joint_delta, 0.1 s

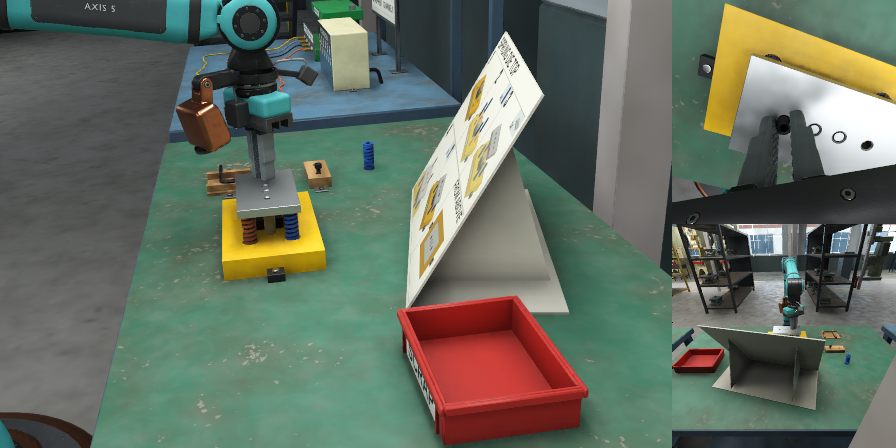R joints 22 -5 105 0 80 150, 565 -206 99, 0 0 -100, 14 -99 0, 12. Camera 99 -1221 465, 46 80 -38, 85 -52 -6

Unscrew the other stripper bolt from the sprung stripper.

R500500500500501141488
